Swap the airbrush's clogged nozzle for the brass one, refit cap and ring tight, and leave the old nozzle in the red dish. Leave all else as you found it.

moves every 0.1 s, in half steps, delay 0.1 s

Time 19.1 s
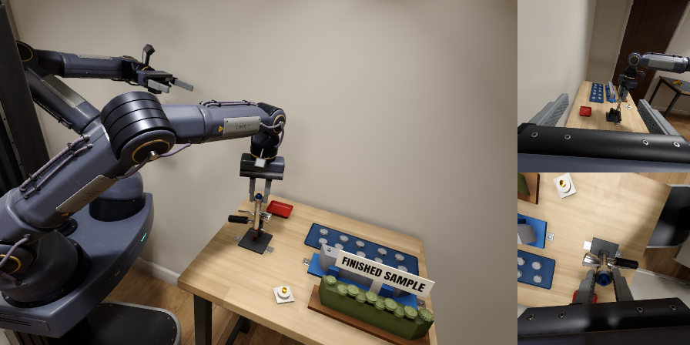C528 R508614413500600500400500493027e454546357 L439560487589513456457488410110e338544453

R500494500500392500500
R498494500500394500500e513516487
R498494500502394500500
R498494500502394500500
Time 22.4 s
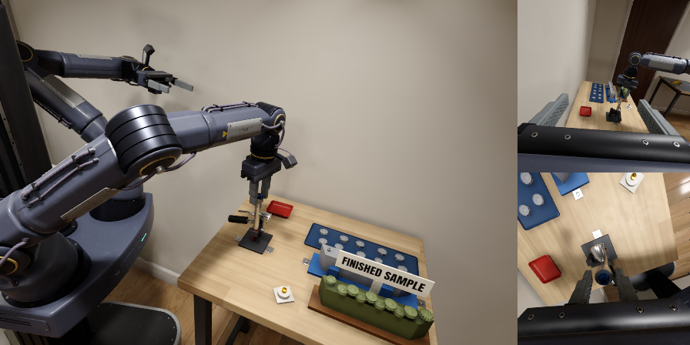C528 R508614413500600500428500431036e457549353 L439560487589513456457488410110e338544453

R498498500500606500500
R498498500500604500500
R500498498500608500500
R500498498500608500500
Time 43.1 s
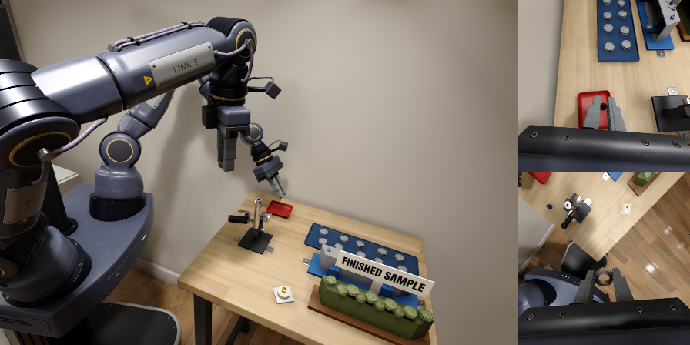C528 R487571379500600500542500409027e434532324 L531636454553579470451500413011e443537487

L500518502
hold
hold
hold
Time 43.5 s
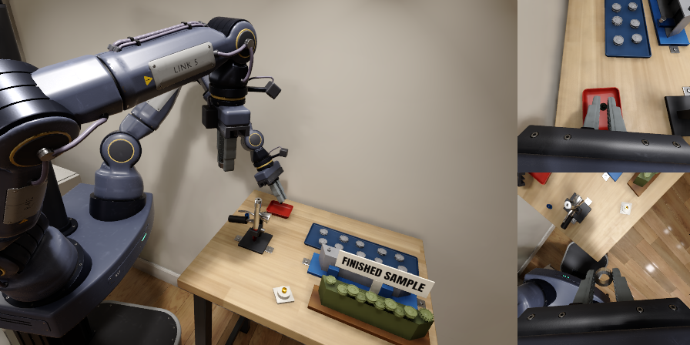C528 R487571379500600500542500409027e434532324 L532641456553579471452500412011e446540488

L498510500
L500522498
L500526498
L500522498
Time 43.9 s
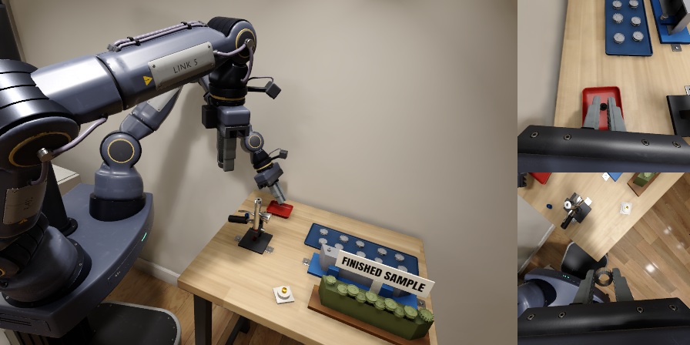C528 R487571379500600500542500409027e434532324 L532644456553579471452500412011e447541489

L498520498
L498516498500500498513
hold
L498500500
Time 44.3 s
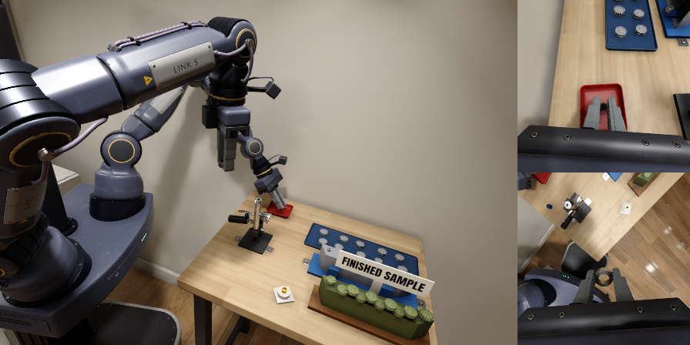C528 R487571379500600500542500409027e434532324 L532649456554579471452500412011e450544490

hold
hold
hold
hold
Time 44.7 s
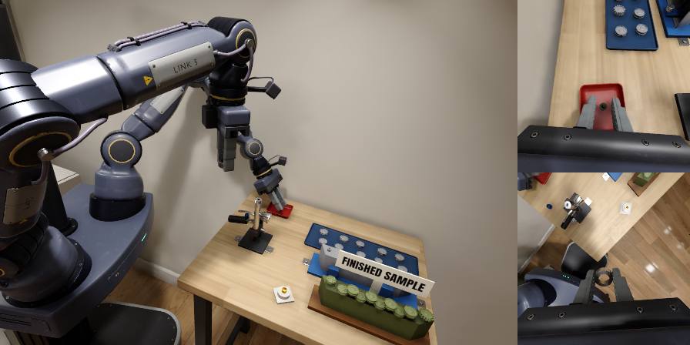C528 R487571379500600500542500409027e434532324 L532649456554579471452500412024e450545490

hold
hold
hold
L498482500500500500508
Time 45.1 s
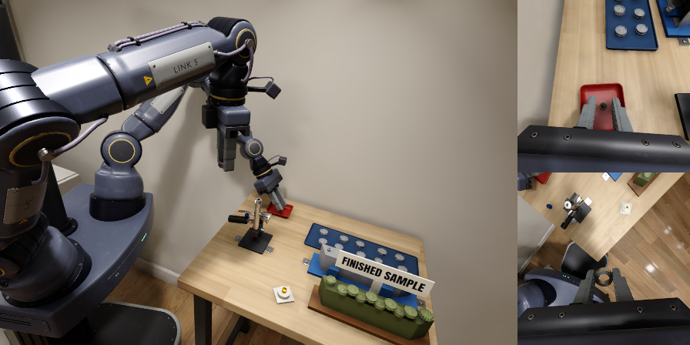C528 R487571379500600500542500409027e434532324 L532649456554579471452500412024e450545490

L498460498
L498434494
L497414488500502500500e461456474
L497406474502506502500e459456470
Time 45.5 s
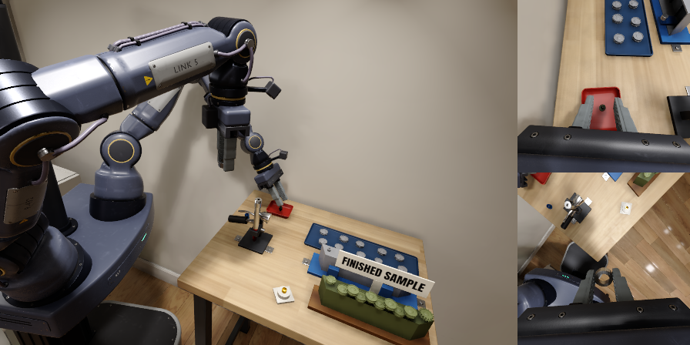C528 R487571379500600500542500409027e434532324 L532641456554579471452500412032e446540488

L496410458502508502500
L495422436502512502500
L494436420504516504500
L495456406504518504500
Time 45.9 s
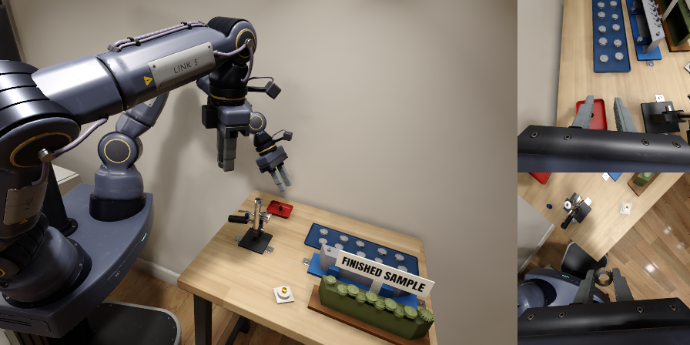C528 R487571379500600500542500409027e434532325 L532622447551580469447500415032e438531481

L493472400504520502500
L493484396504522502500
L493492394504522504500
L493494396504520504500
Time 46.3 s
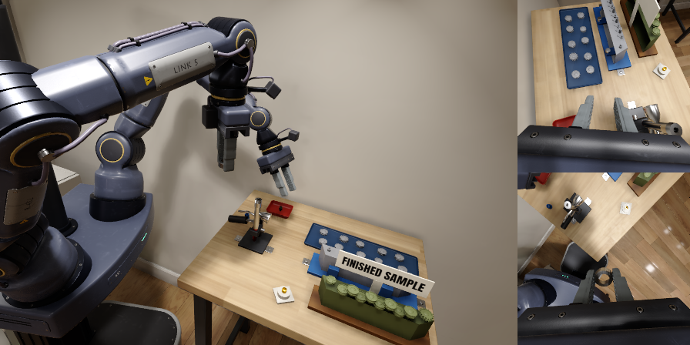C528 R487571379500600500542500409027e434532325 L531615425544583464435502424032e441529472

L491494395504522504500e536512462
L491496395504522504500e538514460
L493496396504522504500e538516452
L493496396504520502500e537518448
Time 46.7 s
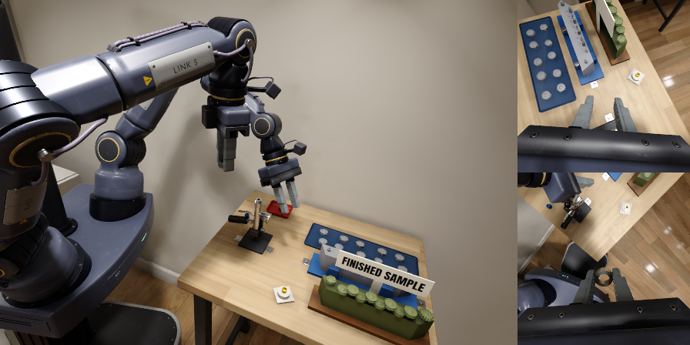C528 R487571379500600500542500409027e434532325 L529615402534585461423501436032e449531463

L491500393504520502500
L491516399504520504500
L493532406502520504500
L494556422502518502500
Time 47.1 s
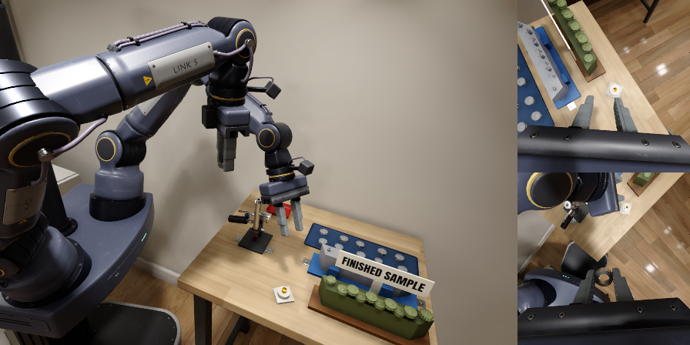C528 R487571379500600500542500409027e434532324 L528616380526587459414501448032e456535450

L495576442502512500500
L496586468500506500500
L497584486500504500500
L498564498
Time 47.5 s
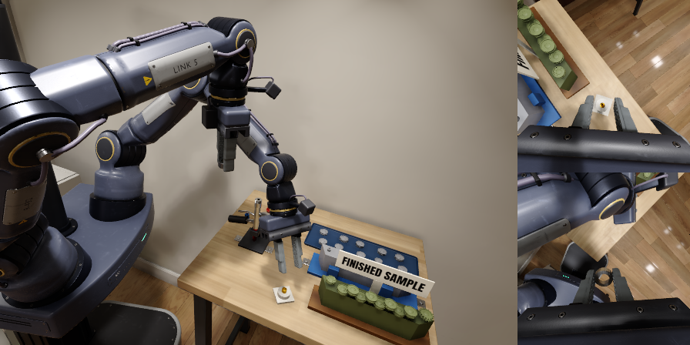C528 R487571379500600500542500409027e434532324 L527631367520588458410500457032e465544440

L498542500
L498522502
hold
hold
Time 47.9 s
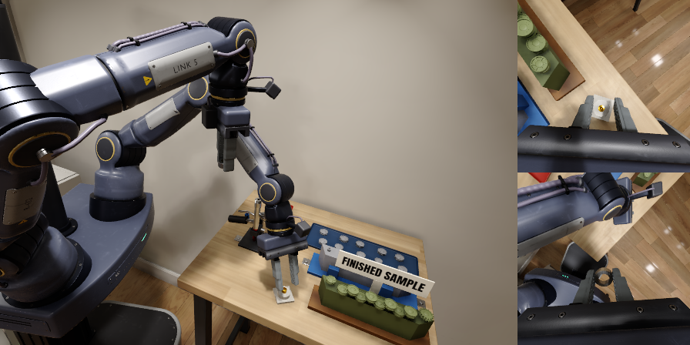C528 R487571379500600500542500409027e434532324 L527642366520588458409500458032e468549438

hold
L498512504500500500492
L500524506e514518507
L500530506
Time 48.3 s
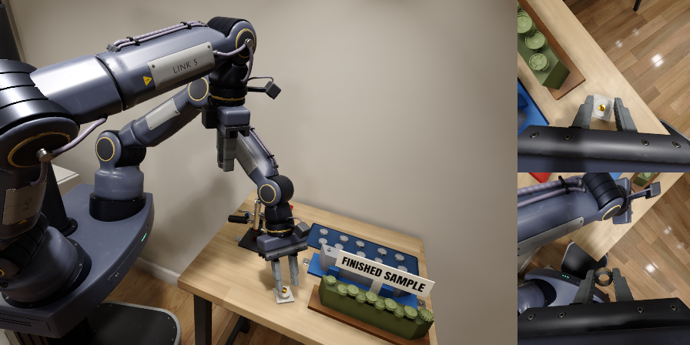C528 R487571379500600500542500409027e434532324 L527644367520589458410500457032e468549438

L500524502
L498514500
hold
hold
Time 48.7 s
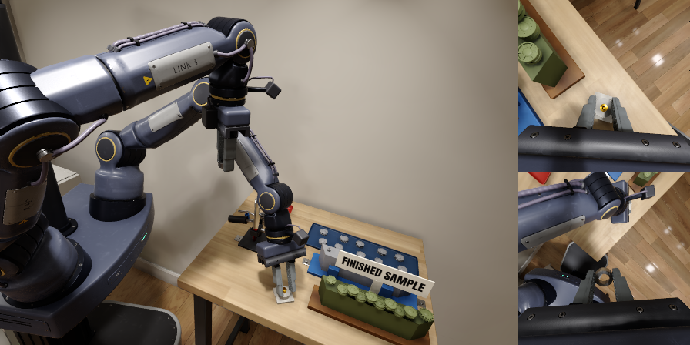C528 R487571379500600500542500409027e434532324 L528649367520588458410500457024e471552438

L498498500500500500485
hold
hold
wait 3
L498494502
